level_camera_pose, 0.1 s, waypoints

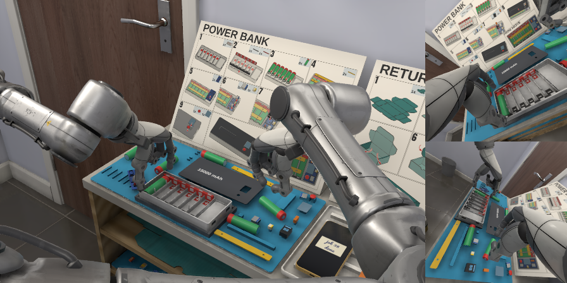R 106 521 667, 0 100 0, -63 0 77, 5, tips 17 36 122, 19 66 124, 7 47 80, -11 44 72. L -117 551 748, 1 100 2, -53 2 -85, 48, tips 11 -7 134, 17 -95 135, 6 -47 80, -11 -44 71. Base. Camera 604, 0 53 85, 100 0 0
R527630417500600500437500577005t500500500i500500500m500500500r500500500 L471638437501600502447502415048t500500500i500500500m500500500r500500500 B500500500

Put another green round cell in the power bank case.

R526630417500600500437500577004i500499500r500499500 L471635439501600501446501416049 B501499501
